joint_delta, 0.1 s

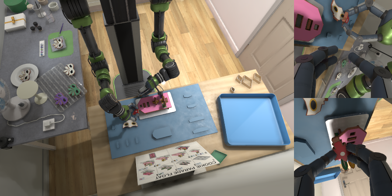R joints -7 16 102 25 -85 -158, 556 -42 164, -24 54 -81, -97 -10 22, 20, tips 0 -22 146, 12 15 149, -12 16 147. L joints -2 0 122 72 -78 133, 481 13 238, 13 -66 -74, 33 -68 66, 20, tips 0 19 145, 12 -18 147, -12 -18 147. Torso joints 703. Base. Camera 904 -37 1172, -38 8 -92, 23 97 -1

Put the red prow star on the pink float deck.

R528470551627457491485t500506499i500490497m500498499 L500500500500500500501t500500500i500500500m500501499 B500500500
